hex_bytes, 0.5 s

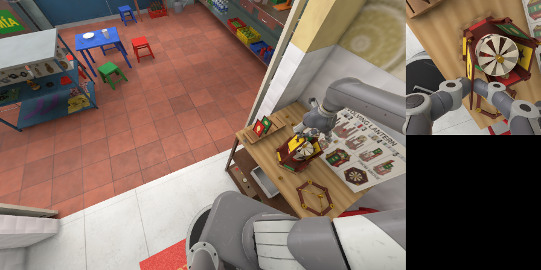R 476 645 386, 8 100 1, 100 -8 -1, 0, tips 0 -14 175, 30 95 177, 0 7 178, -30 101 174. Base. Camera 924, 0 86 51, 100 1 0

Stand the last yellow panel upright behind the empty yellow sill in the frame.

8127BDB188077E57FFFF2800800800800800800800800800800800800800800800
